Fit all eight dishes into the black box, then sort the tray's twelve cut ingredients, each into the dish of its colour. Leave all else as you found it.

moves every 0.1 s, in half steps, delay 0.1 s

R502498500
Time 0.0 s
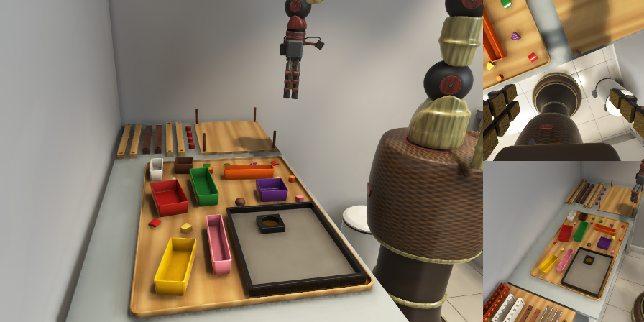C523 R543570569499600500515500599132e627444538

B503502500
B511506500
B521510500
B527513500
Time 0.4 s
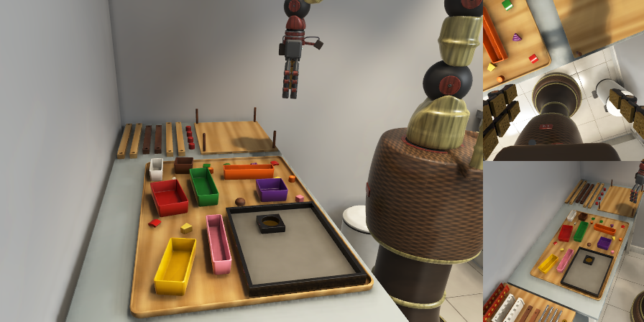C523 R541569568499600500515500599132e625445538

B526513499
B519510499
hold
hold
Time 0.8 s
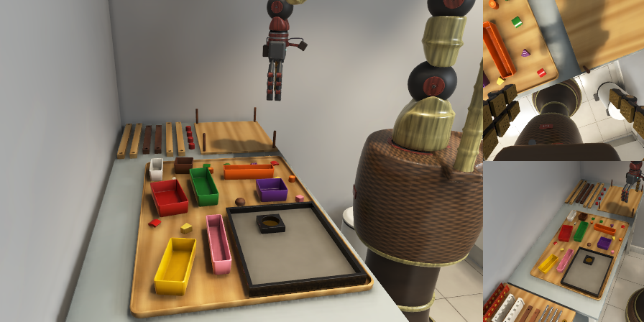C523 R529570564500600500515500599132e615444534

hold
hold
hold
R494500499
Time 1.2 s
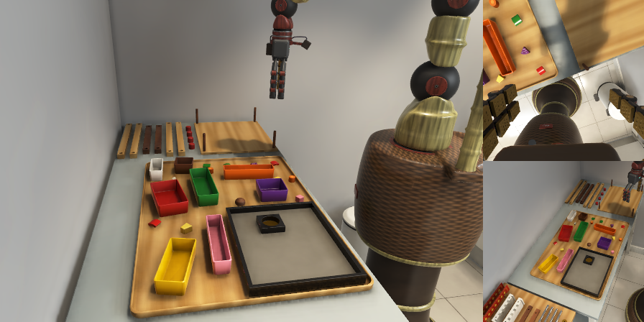C523 R531569565499600500515500599132e615444534

hold
hold
hold
hold
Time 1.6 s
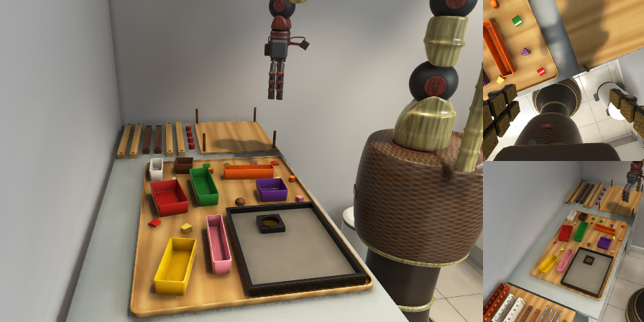C523 R531569565499600500515500599132e614444534

R500494500
R497476495
R494456488500494500500
R482436469500476498500
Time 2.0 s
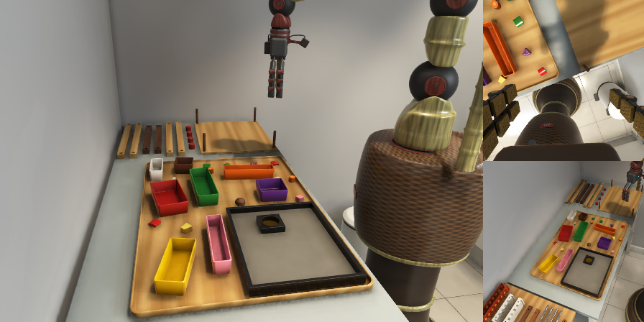C523 R530567564499600500515500599132e615444534

R470428450499458496500
R461434438499444496500
R459448435499436496500
R461458438501432494500
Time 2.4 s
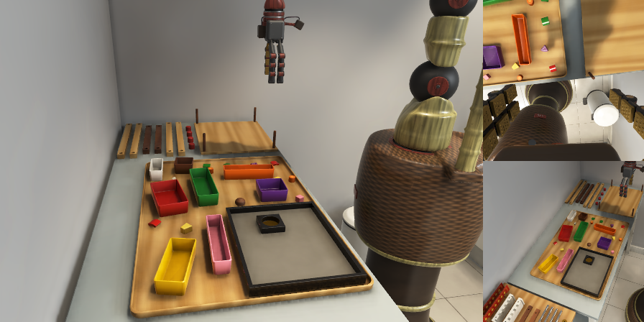C523 R523553552502600501477500597132e615443530

R462462440501432496500
R462466440501432496500
R462468440501434496500
R462470440501434496500
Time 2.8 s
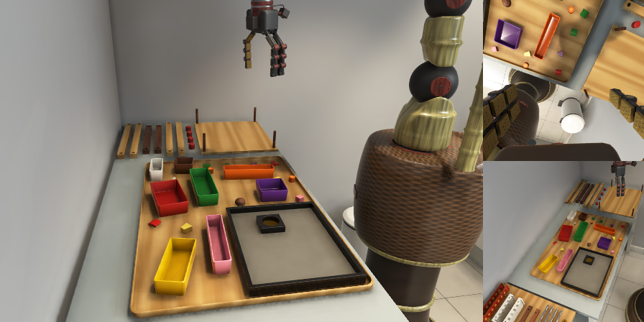C523 R515546541504600504438499579132e612443528

R462474440503434497500
R462476442502432498500
R462476440502432498500
R461476438502434498500
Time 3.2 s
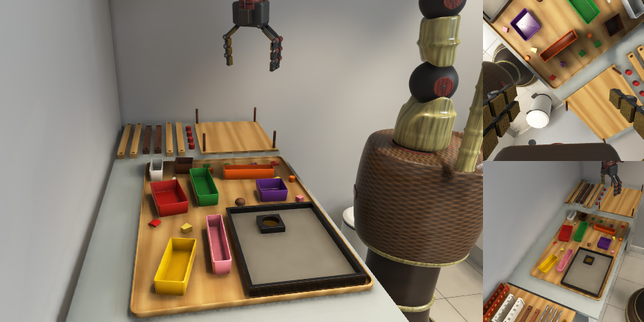C523 R507542528504600509408500540132e606444524

R459478437504434499500
R459482437504438501500
R462482440502446500500
R470486452502464502500
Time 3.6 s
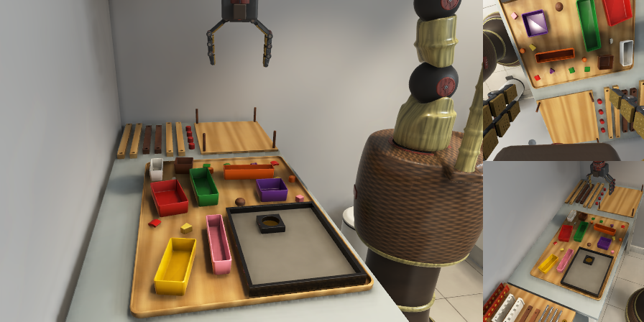C523 R497537513499599514400501490132e599447518

R479490466500482502500
R491496484500494502500
hold
hold
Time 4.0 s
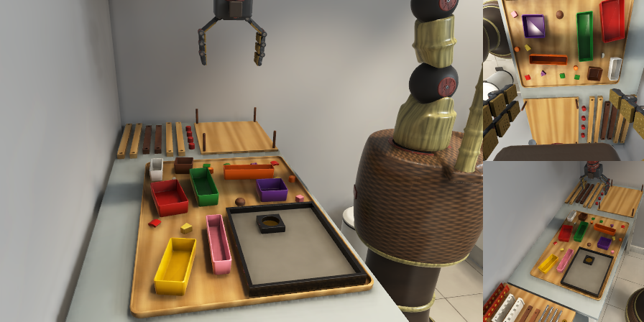C523 R493537508498599514402500482132e597448516

R503496503
hold
hold
R503496503
R505494503
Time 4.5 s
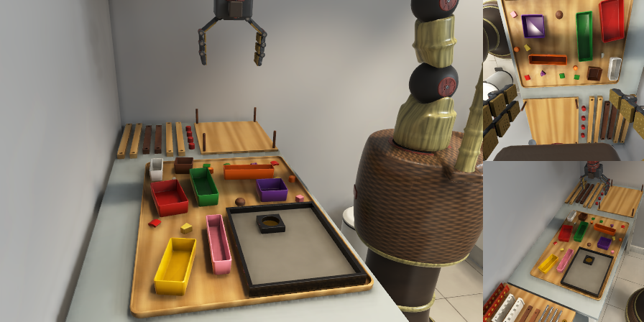C523 R493537508497599514402500482132e597448516

hold
hold
hold
hold
R490518508498500500460
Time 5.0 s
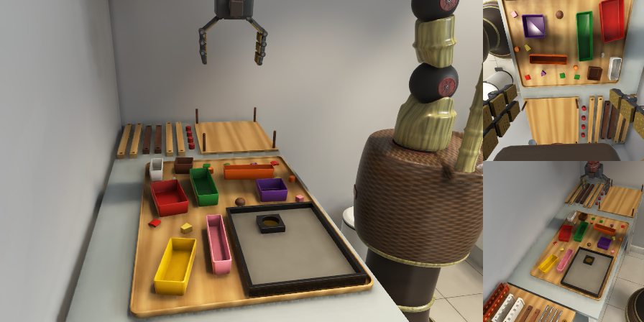C523 R494536508497599514402500482132e597448516

R476542517498500500460
R459576526496504499460
R446594531494506499500
R439610535492506500500
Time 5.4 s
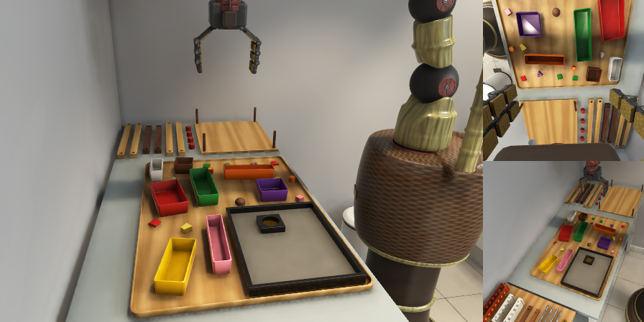C523 R487547511499599512401501484131e587453517

R438614537491506502460
R440616538491508502460
R439614535491508502460
R439616535494508501466
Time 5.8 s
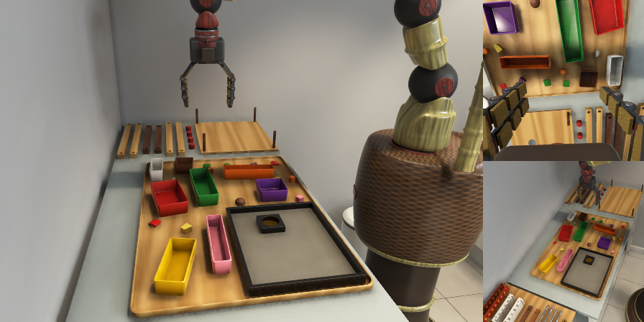C523 R475569518500600507401501488106e574462519

R439616535494506501500
R441610532493506503500
R448598529493504503500
R462572522
